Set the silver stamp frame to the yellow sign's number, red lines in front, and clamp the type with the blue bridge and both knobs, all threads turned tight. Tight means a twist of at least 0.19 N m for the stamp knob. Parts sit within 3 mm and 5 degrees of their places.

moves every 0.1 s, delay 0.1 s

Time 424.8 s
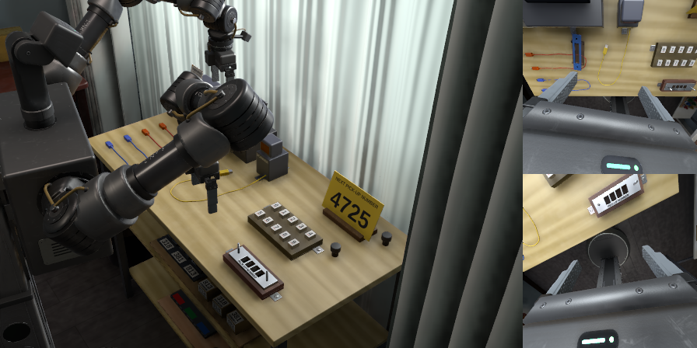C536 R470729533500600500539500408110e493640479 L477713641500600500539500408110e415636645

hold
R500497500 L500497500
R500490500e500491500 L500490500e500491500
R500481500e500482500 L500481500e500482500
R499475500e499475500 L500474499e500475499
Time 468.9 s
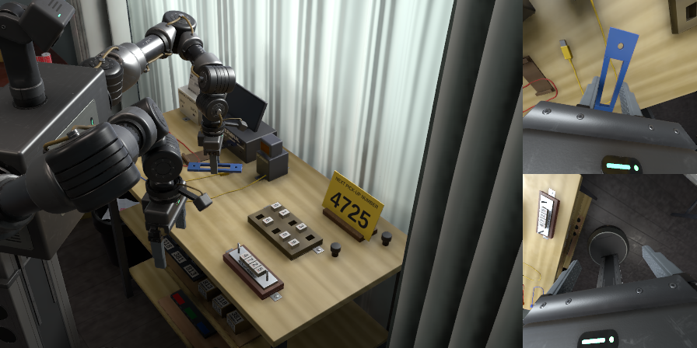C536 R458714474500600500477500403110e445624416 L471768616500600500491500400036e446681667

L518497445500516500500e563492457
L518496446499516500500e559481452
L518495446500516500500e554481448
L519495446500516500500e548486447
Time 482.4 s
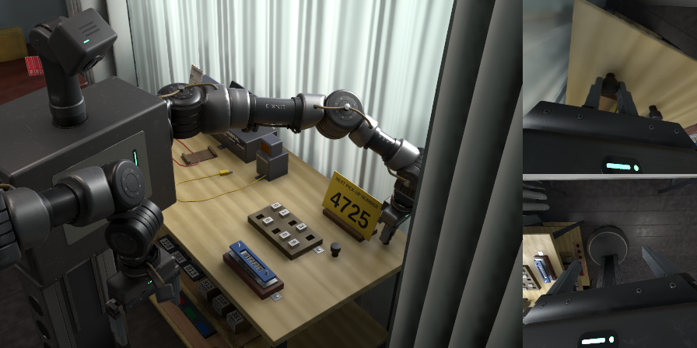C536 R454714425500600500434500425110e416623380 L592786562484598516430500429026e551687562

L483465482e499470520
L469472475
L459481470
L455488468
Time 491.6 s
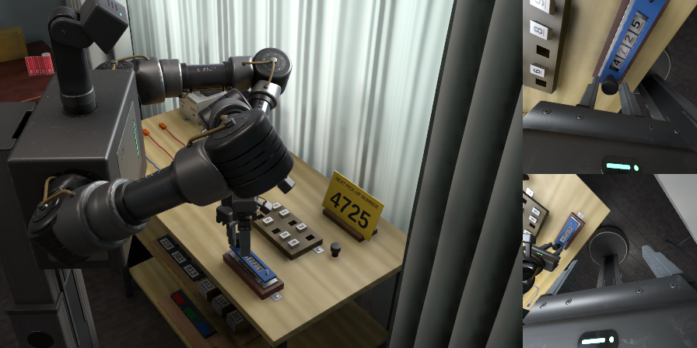C536 R496714482500600500502500400110e499623424 L490775546500600500433500426036e510677596

hold
hold
hold
hold
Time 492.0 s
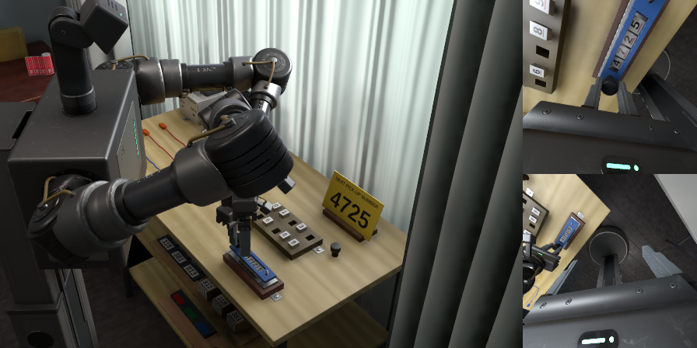C536 R496714482500600500502500400110e499623424 L490775546500600500433500426027e510678596

hold
L500499500500500500496
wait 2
L500500500500523500500e501495498
L500500500500546500500
L500500500500559500500
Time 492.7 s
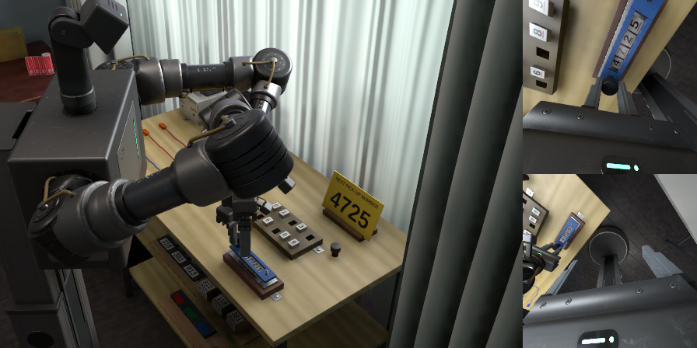C536 R496714482500600500502500400110e499623424 L490775546500600500426500432027e510677595

L500500500500560500500
L500500500500560500500
L500500500500560500500e501496498
L500500500500561500500
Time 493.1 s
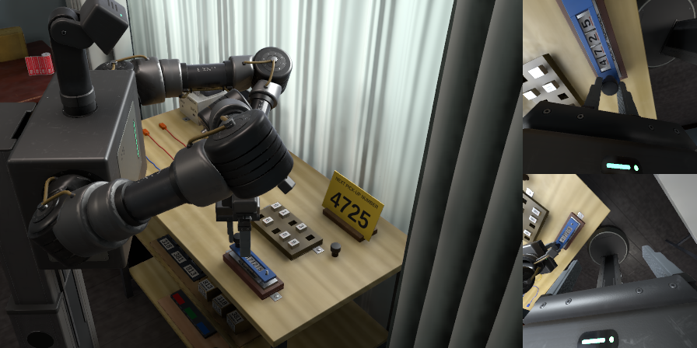C536 R496714482500600500502500400110e499623424 L490775546500600500400500508027e510677595

L500500500500560500500
L500500500500560500500
L500500500500560500500e501497498
L500500500500560500500
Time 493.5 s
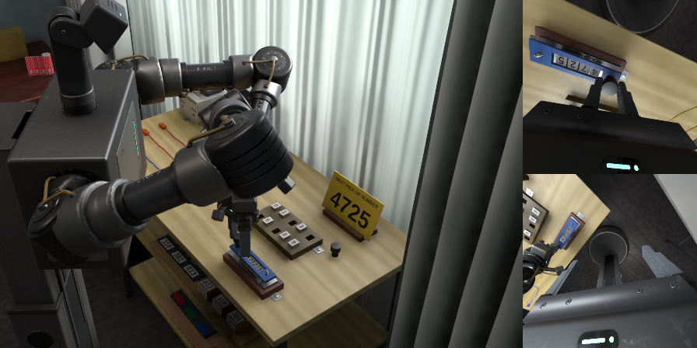C536 R495714482500600500502500400110e499623424 L490775546500600500439500579027e511676595

L500500500500560500500
L500500500500560500500
L500500500500560500500e501498499
L500500500500561500500
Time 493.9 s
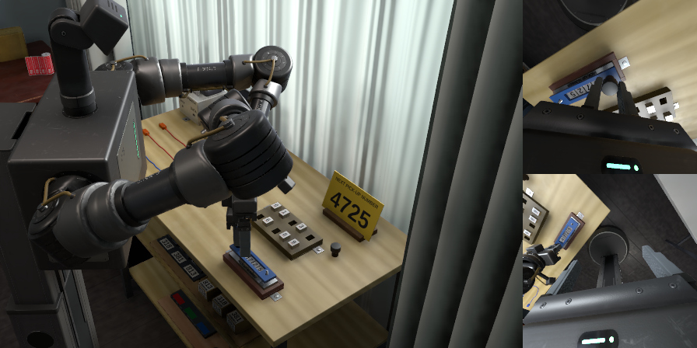C536 R495714482500600500502500400110e499623424 L490775546500600500517500599027e511675594

L500500500500560500500
L500500500500560500500e501497499
L500500500500561500500
L500500500500561500500
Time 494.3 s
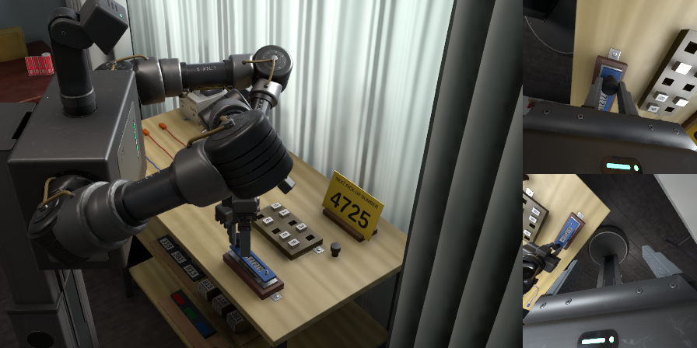C536 R496714482500600500502500400110e499623424 L490775546500600500584500554027e511675594

L500500500500560500500
L500500500500560500500e501497498
L500500500500560500500
L500500500500560500500
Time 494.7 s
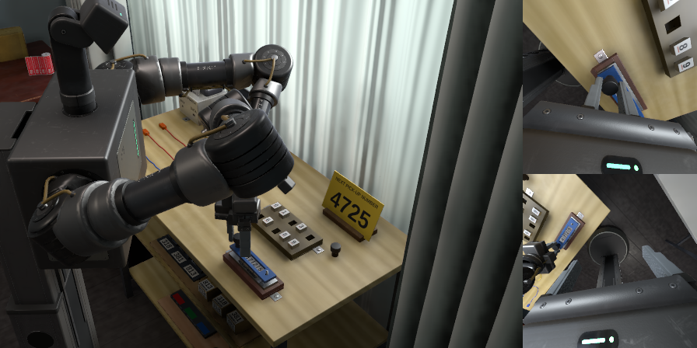C536 R496714482500600500502500400110e499623424 L490775546500600500596500473027e511674594

L500500500500560500500
L500500500500560500500e501498498
L500500500500557500510
L500500500500537500500
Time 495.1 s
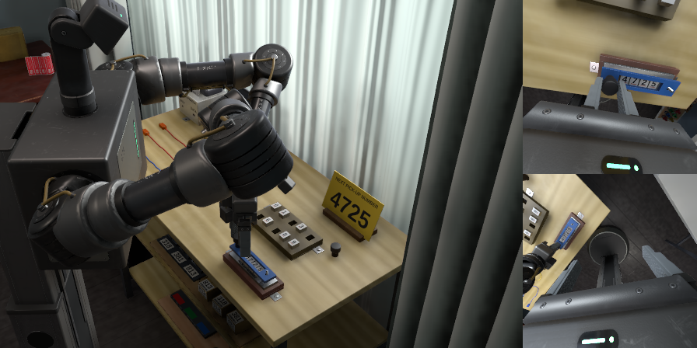C536 R496714482500600500502500400110e499623424 L490775546500600500546500411027e511673593

L500500500500516500500
hold
hold
hold
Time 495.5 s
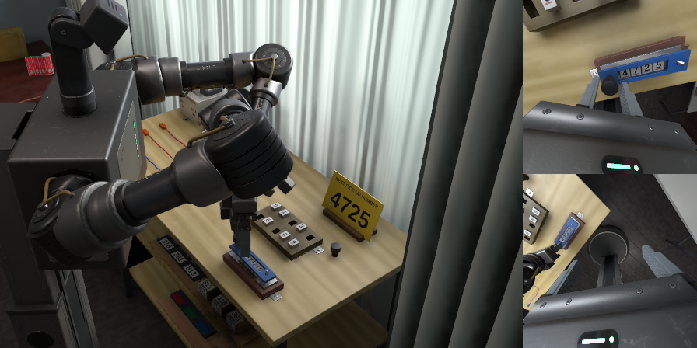C536 R496714482500600500502500400110e499623424 L490775546500600500514500401037e511673593

L500499500500477500500
L500499500500454500500
Re499500500 L499500500500441500500e500500499
L500500500500440500500
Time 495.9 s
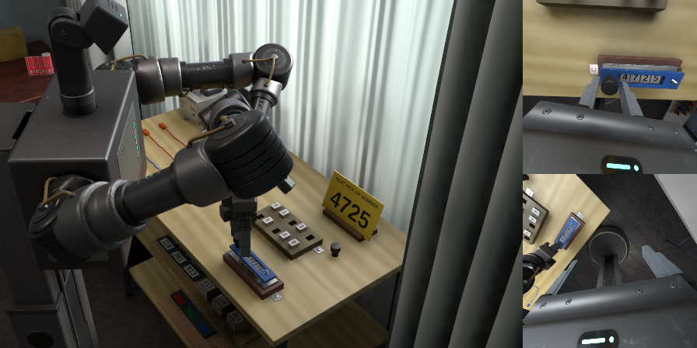C536 R496714482500600500502500400110e499623424 L490775546500600500551500414037e511673594

L500500500500440500500
L500500500500440500500
L500500500500440500500e501500499
L500500500500440500500
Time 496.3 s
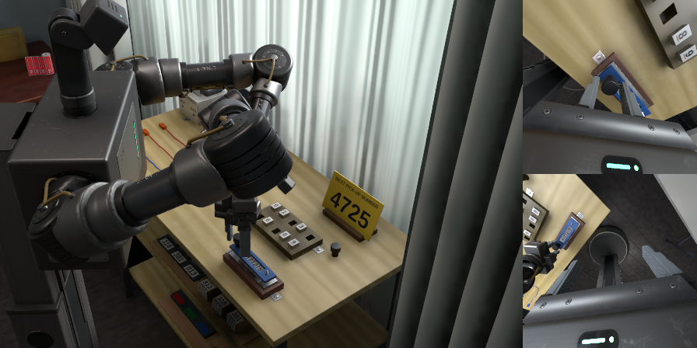C536 R496714482500600500502500400110e499623424 L490775546500600500598500480037e511674594

L500500500500439500500
L499500500500440500500
L500500500500440500500e501500500
L500500500500440500500
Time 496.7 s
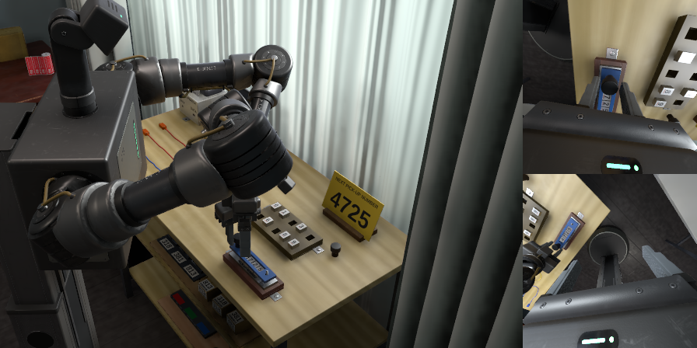C536 R496714482500600500502500400110e499623424 L490775546500600500581500559037e511675594

L500500500500440500500
L499500500500440500500
L500500500500440500500e501500500
L500500500500440500500
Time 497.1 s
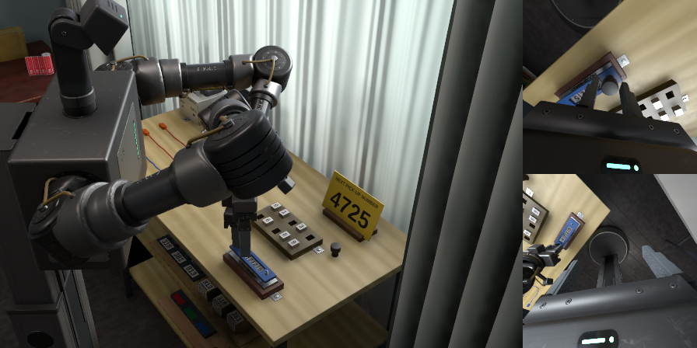C536 R496714482500600500502500400110e499623424 L490775546500600500510500599037e511675595

L500499500500440500500
L499499500500440500500
L500500500500440500500
L500500500500440501500e500499500
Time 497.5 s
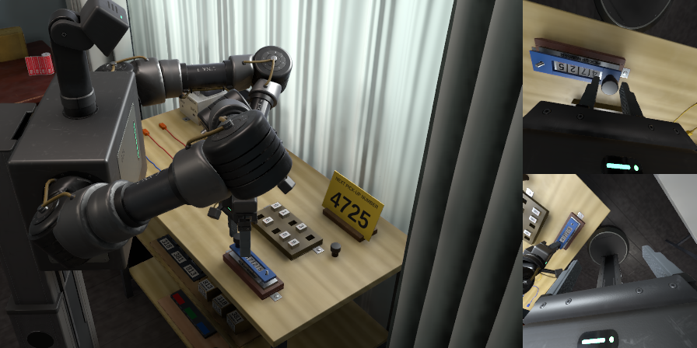C536 R496714482500600500502500400110e498623423 L490775546500600500434500575037e510676595

L500500500500440501500
L500500500500440500500
L499500499501440500500
L500500500500440500500
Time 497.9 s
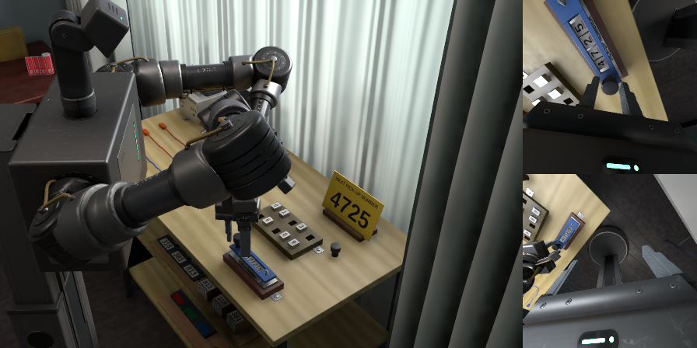C536 R496714482500600500502500400110e498623423 L490775546500600500400500501037e510676595

L500500500500440500500e500500500
L500500500500443500500
L500500500500463500500
L500500500500484500500
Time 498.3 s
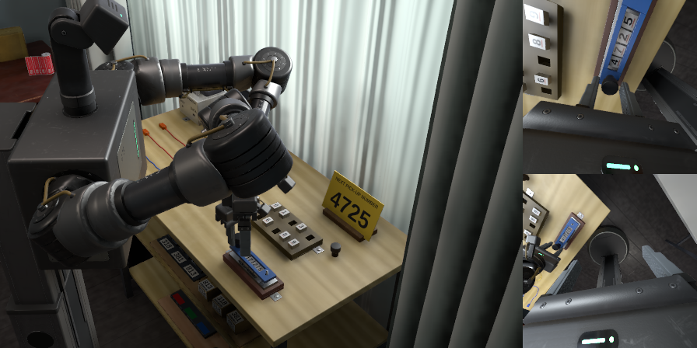C536 R496714482500600500502500400110e499623424 L490775546500600500429500430037e510677595

hold
L500500500500500500487
hold
hold
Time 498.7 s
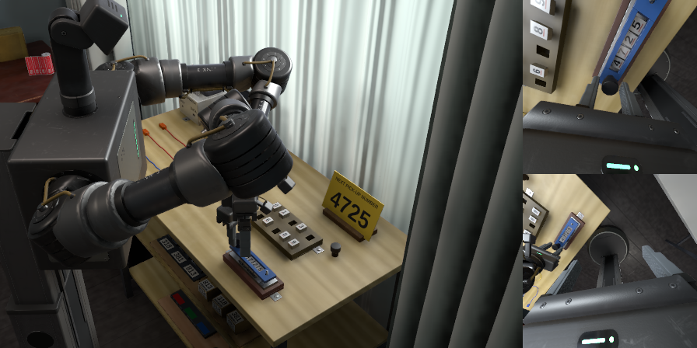C536 R495714482500600500502500400110e499623424 L490775546500600500433500425037e510677595

hold
hold
hold
L500500500500523500496
L500500500500546500500
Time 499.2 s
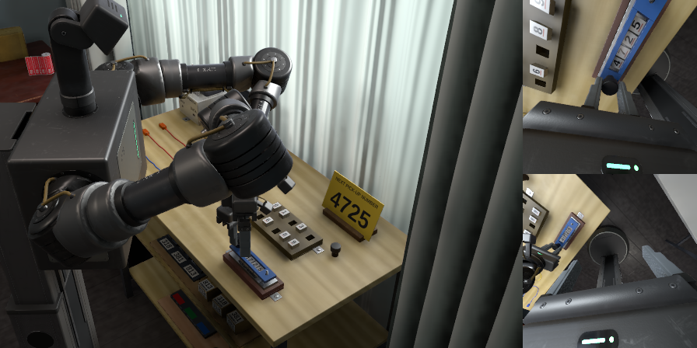C536 R495714482500600500502500400110e499623424 L490775546500600500432500427027e510677596

L500500500500559500500e501497499
L500500500500561500500
L500500500500561500500
L500500500500560500500e501497499
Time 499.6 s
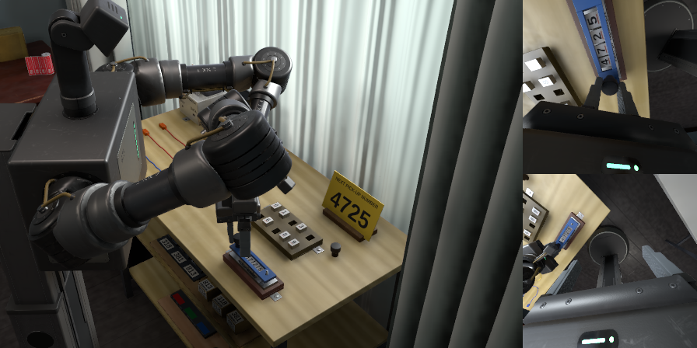C536 R495714482500600500502500400110e498623423 L490775546500600500400500498027e510677595

L500500500500560500500
L500500500500560500500
L500500500500560500500
L500500500500560500500e501497499
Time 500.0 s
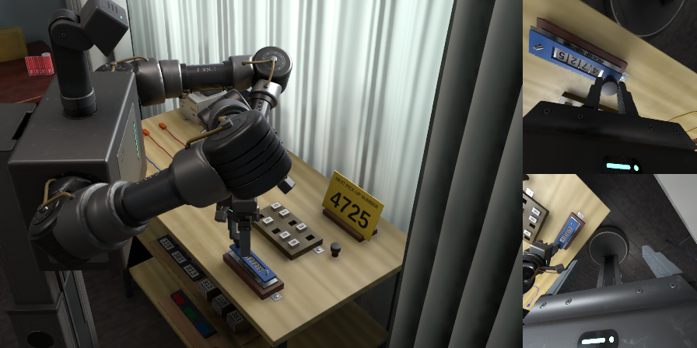C536 R495714482500600500502500400110e498623423 L490775546500600500431500572027e511676595

L500500500500560500500
L500500500500560500500
L500500500500560500500
L500500500500561500500e501497498
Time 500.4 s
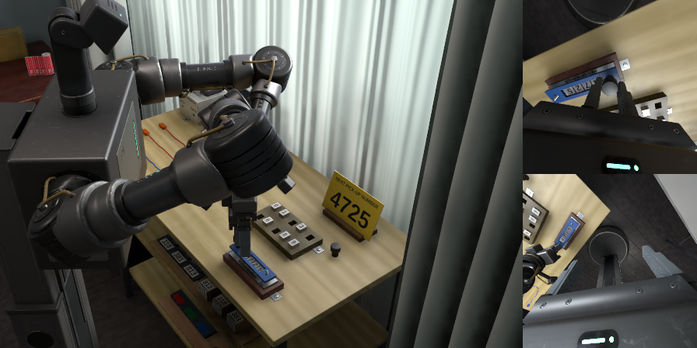C536 R495714482500600500502500400110e499623424 L490775546500600500506500600027e511675594

L500500500500561500500
L500500500500561500500
L500500500500560500500
L500500500500560500500e501497498
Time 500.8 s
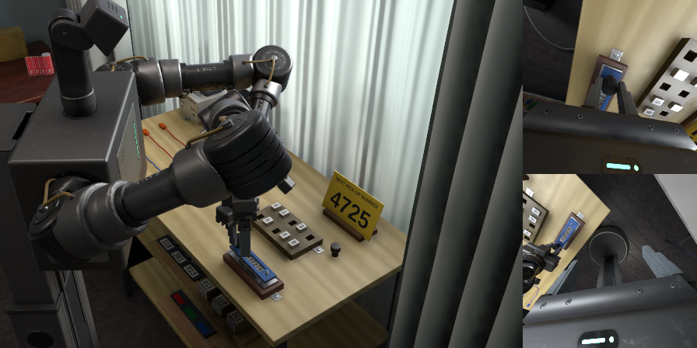C536 R496714482500600500502500400110e498623424 L490775546500600500578500562027e511675594

L500500500500561500500
L500500500500561500500
L500500500500560500500
L500500500500560500500e501497498
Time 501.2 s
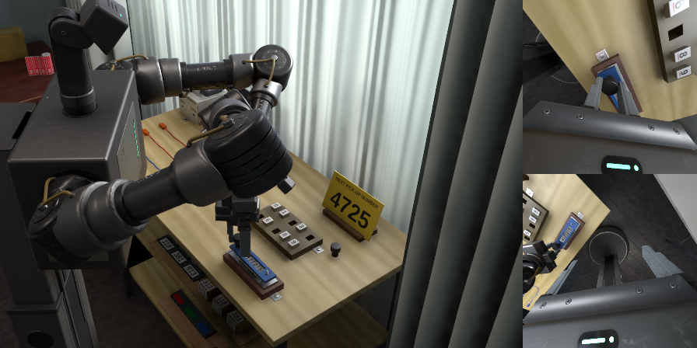C536 R496714482500600500502500400110e499623424 L490775546500600500599500483027e511674594

L500500500500560500500
L500500500500560500500
L500500500500559500500
L500500500500556500510e501497498
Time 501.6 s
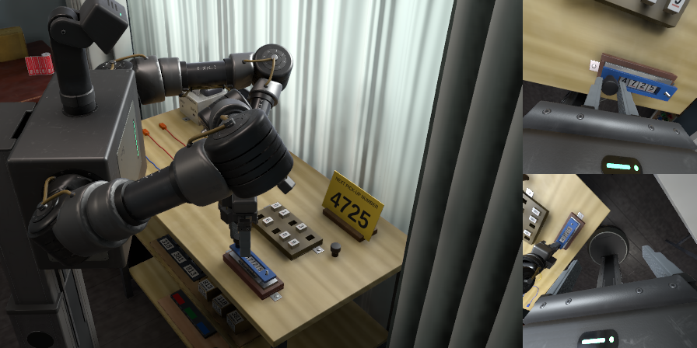C536 R496714482500600500502500400110e499623424 L490775546500600500554500416027e511674593

L500500500500538500500
hold
hold
hold
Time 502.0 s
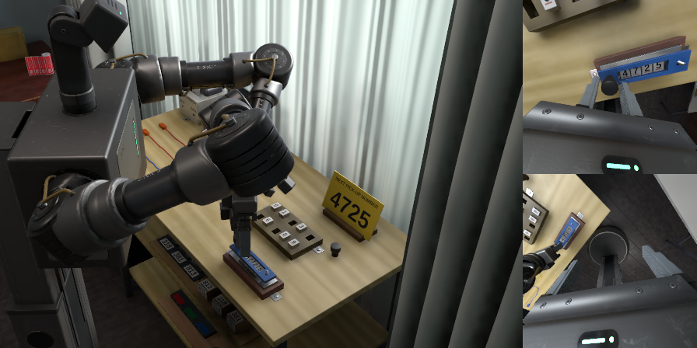C536 R496714482500600500502500400110e499623424 L490776546500600500514500401037e511673593

hold
L499499500500477500500
L500499500500454500500
L500500500500441500500
L500500500500440500500e500502501
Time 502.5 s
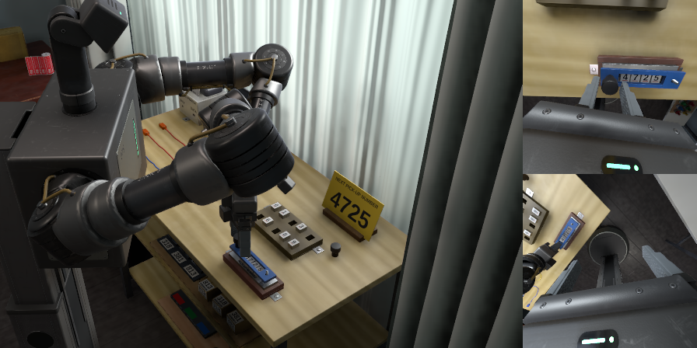C536 R495714482500600500502500400110e499623424 L490775546500600500551500414037e511673593

L499500500500440500500
L500500500500440500500
L500500500500440500500e500500501
L500500500500440500500
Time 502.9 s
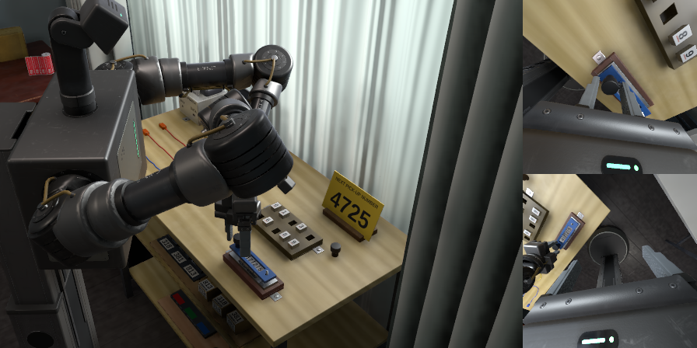C536 R496713482500600500502500400110e499623424 L490775546500600500598500480037e511674594

L500500500500440500500
L500501500500440500500
L500500500500440500500
L500500500500440500500
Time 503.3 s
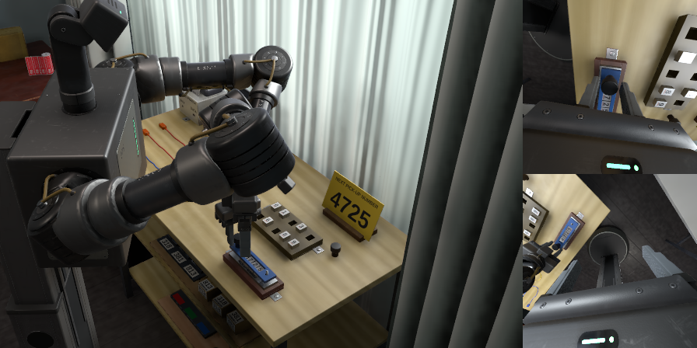C536 R496714482500600500502500400110e499622424 L490775546500600500581500559037e511675595

L499500500500440500500
L499500500501440500500e502497497
L500499500501440500500
L500499500500440500500
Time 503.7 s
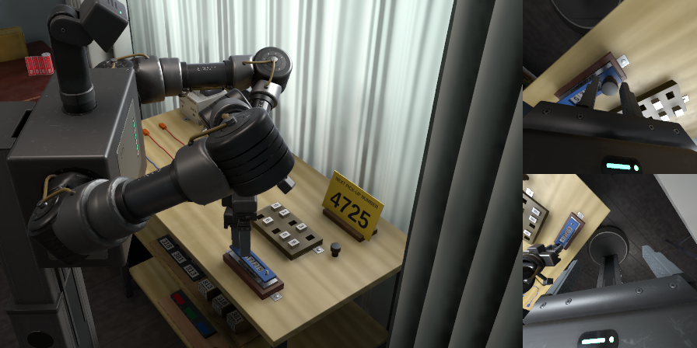C536 R496714482500600500502500400110e499622424 L490776546500600500511500599037e510677595

L500500499500439500500e500501501
L500500500500440500500
L500500500500440500500
L499500500500439500500
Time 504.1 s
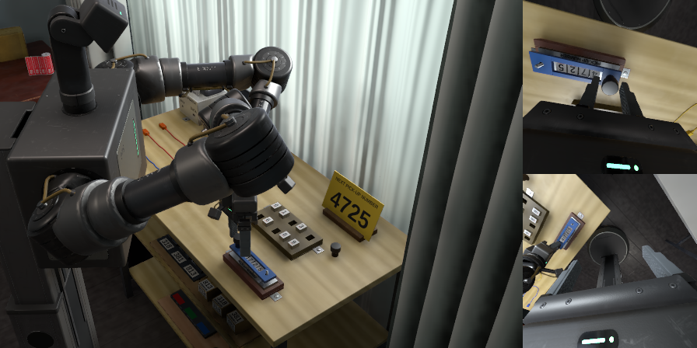C536 R496714482500600500502500400110e499622424 L490775546500600500434500575037e510676595

L500500500501439500500
L500500500500440500500
L500500500500440500500e500499499
L500500500500440500500
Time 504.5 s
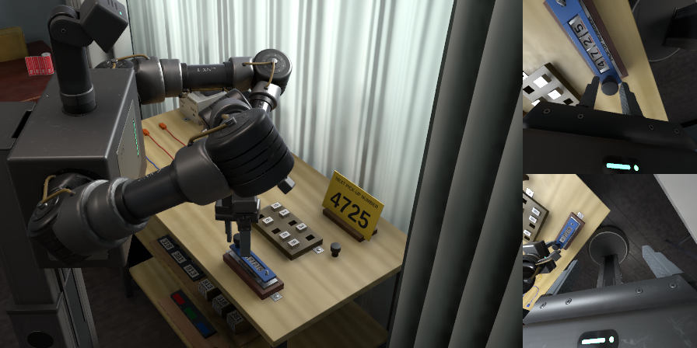C536 R496714482500600500502500400110e499623424 L490775546500600500400500501037e510678596

L500499500500440500500
L500499500500444500500
L500500500500463500500
L500500500500484500500e500499499
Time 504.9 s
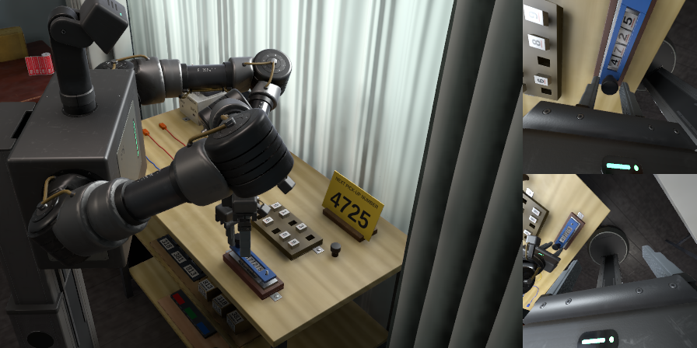C536 R496714482500600500502500400110e499623424 L490775546500600500428500430037e510678596

hold
L500500500500500500487
hold
hold
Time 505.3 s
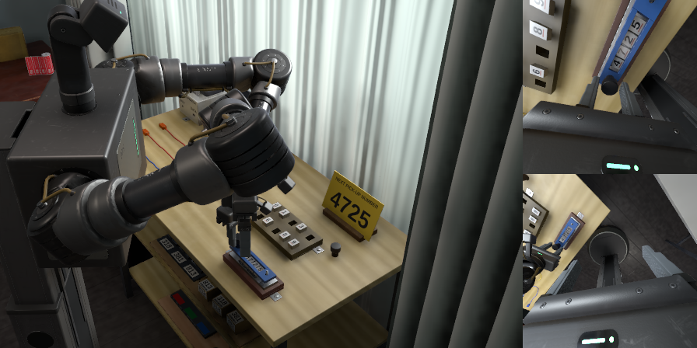C536 R496714482500600500502500400110e499622424 L490775546500600500433500426037e510678596

hold
hold
hold
L500500500500523500496
L500500500500546500500
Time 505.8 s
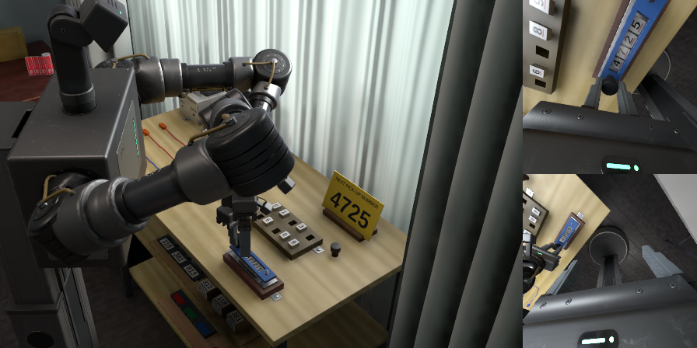C536 R496714482500600500502500400110e499622424 L490775546500600500431500427027e510678596

L500500500500558500500e501496498
L500500500500560500500
L500500500500561500500
L500500500500560500500
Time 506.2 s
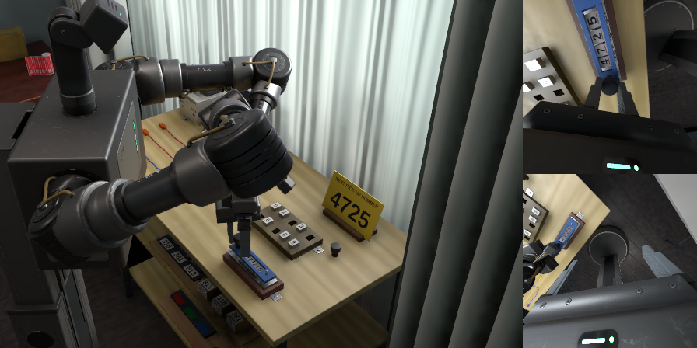C536 R495714482500600500502500400110e499623424 L490775546500600500400500498027e510677596

L500500500500560500500e500498498
L500500500500560500500
L500500500500560500500
L500500500500561500500e501496498
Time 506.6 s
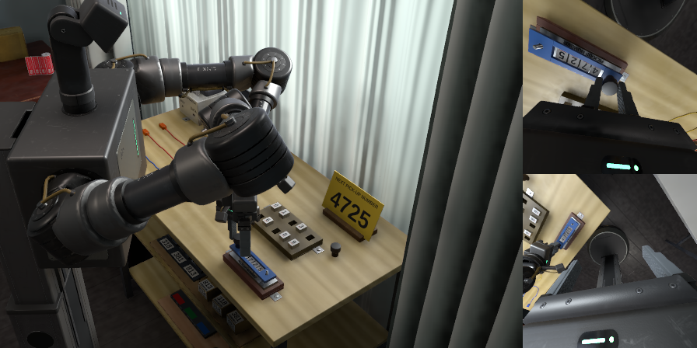C536 R495714482500600500502500400110e499622424 L490775546500600500431500572027e510677595

L500500500500560500500
L500500500500561500500
L500500500500560500500
L500500500500560500500e501496498
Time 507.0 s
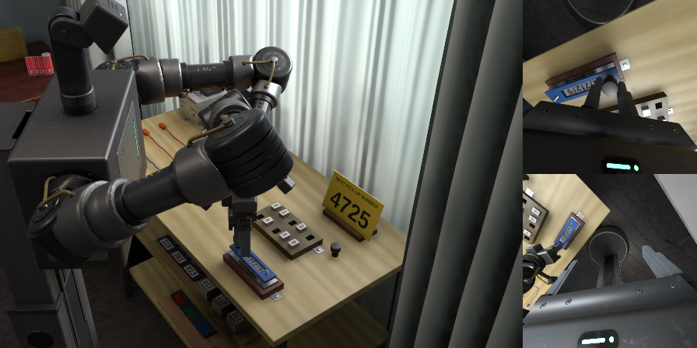C536 R495714482500600500502500400110e499623424 L490776546500600500507500600027e511676595

L500500500500560500500
L500500500500560500500
L500500500500561500500
L500500500500560500500e501496498
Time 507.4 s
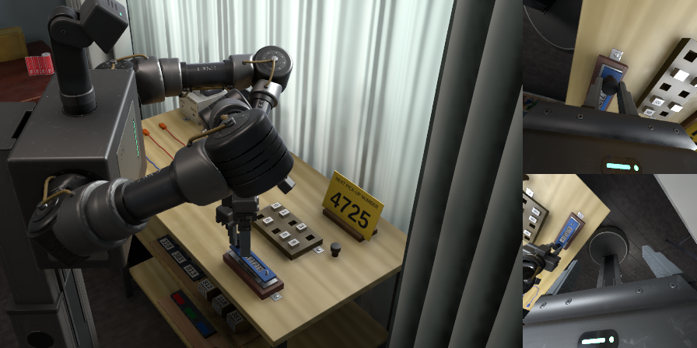C536 R496714482500600500502500400110e499623424 L490776546500600500578500562027e511675594

L500500500500561500500
L500500500500560500500
L500500500500560500500
L500500500500560500500
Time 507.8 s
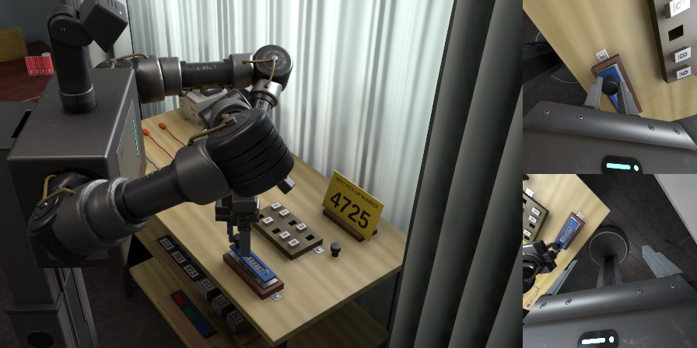C536 R495714482500600500502500400110e499622424 L490776546500600500599500484027e511674594

L500500500500560500500e501496498
L500500500500561500500
L500500500500561500500
L500500500500557500510
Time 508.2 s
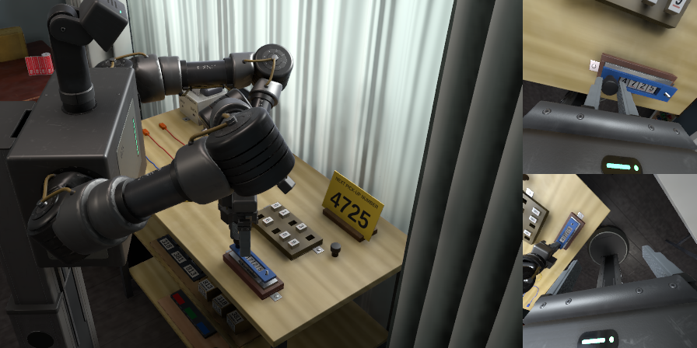C536 R495714482500600500502500400110e499622424 L490776546500600500554500416027e511674593

L500500500500537500500
L500500500500516500500
hold
hold
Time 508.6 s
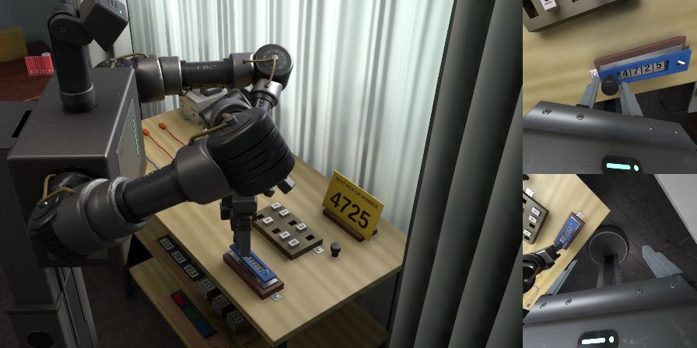C536 R496714482500600500502500400110e499622424 L490776546500600500514500401037e511674593

hold
L499500500500477500500e501499499
L499500500500454500500
L500500500500440500500
L500499500500440500500
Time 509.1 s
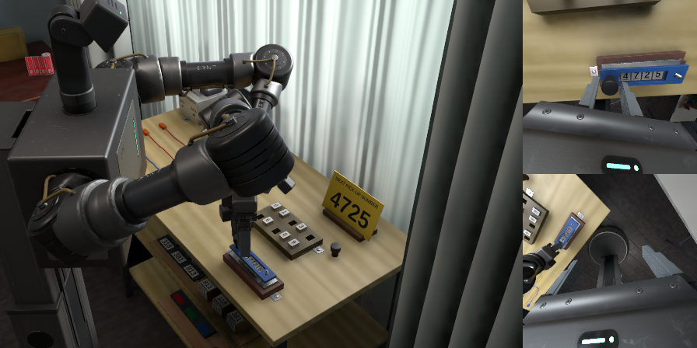C536 R496714482500600500502500400110e499623424 L490776546500600500542500409037e511674593

L500500500500440500500
L500500500500440500500e501499500
L500500500500440500500
L500499500500440500500
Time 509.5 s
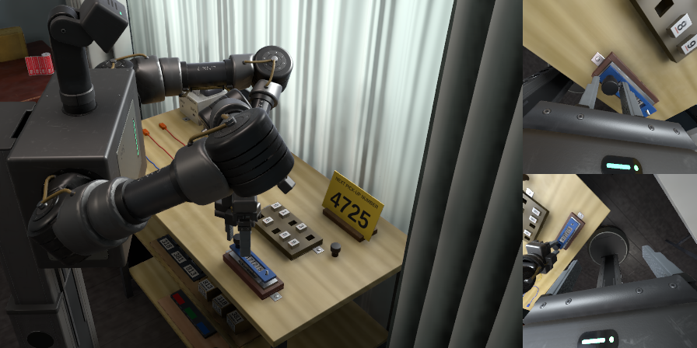C536 R496714482500600500502500400110e499623424 L490776546500600500595500470037e511675594

L499500500500439500500e500501501
L500500500500439500500
L500500500500440500500
L500500500500440500500
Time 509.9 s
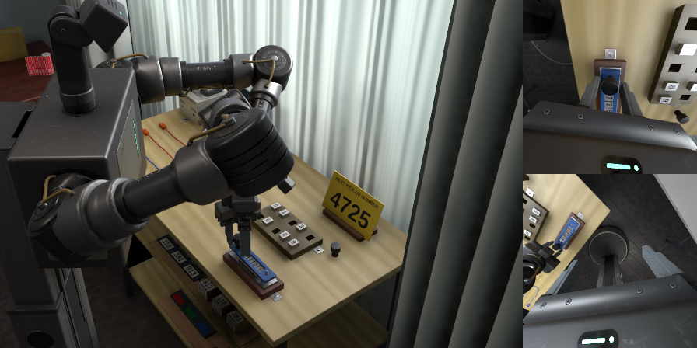C536 R496713482500600500502500400110e499622424 L490776546500600500586500551037e511675594

L500500500500440500500
L500500500501440500500
L499500500501440500500
L500500500500440500500
